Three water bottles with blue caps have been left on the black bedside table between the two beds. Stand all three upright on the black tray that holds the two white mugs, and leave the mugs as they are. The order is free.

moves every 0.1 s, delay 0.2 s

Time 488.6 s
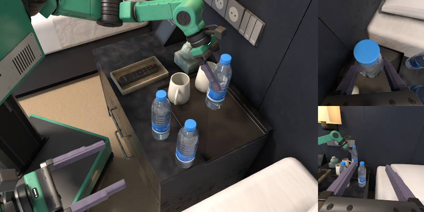C552 R475619306586510550550503414080e353631278 L549656390552576462441500419055e456628446

L510520503
L504515501
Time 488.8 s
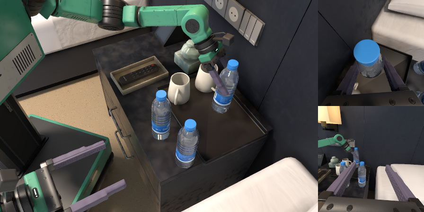C552 R475619306586510550550503414080e353631278 L555662391553576463443500418055e457628442

L500510500
L499505500
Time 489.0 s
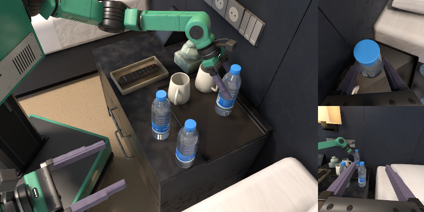C552 R475619306586510550550503414080e353631278 L558667392554576464445500417055e458629440

hold
hold
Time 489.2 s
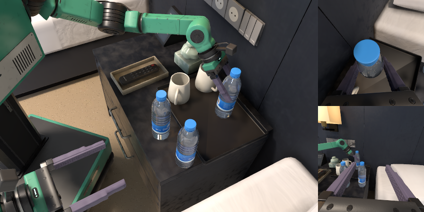C552 R475619306586510551551503414080e353631278 L558670392554576464445500417055e458629439

hold
L499500500499500500525
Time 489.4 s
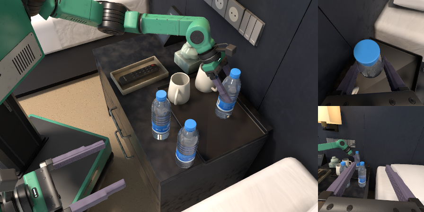C552 R474619306586510551551503414080e353631278 L558671392554576464445500417055e458629439

hold
hold
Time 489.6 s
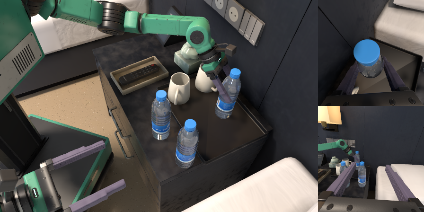C552 R474619306586510551551503414080e353631278 L558671392554576464445500417055e458629439

L499500500
L495494503
